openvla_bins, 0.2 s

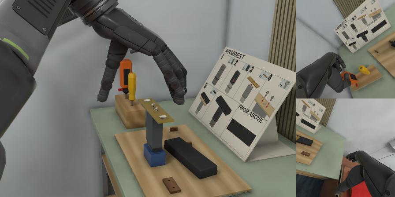R -13 -7 537, -1 94 34, 100 -2 8, 96, tips 15 -12 123, 21 106 124, 4 106 125, -13 107 122, -28 104 102. L -76 -161 1234, 0 94 34, -95 10 -28, 8, tips 17 -31 107, 18 -63 108, 7 -43 74, -10 -40 66, -21 -39 60. Camera 1236, 0 -94 -34

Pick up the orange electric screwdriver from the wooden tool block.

128 128 128 128 128 128 255 128 128 128 128 128 128 128 128 128 128 128 128 128 128 128 123 125 145 128 128 128 20 128 128 128 128 128 128 128 128 128 128 128 128 128 128 128
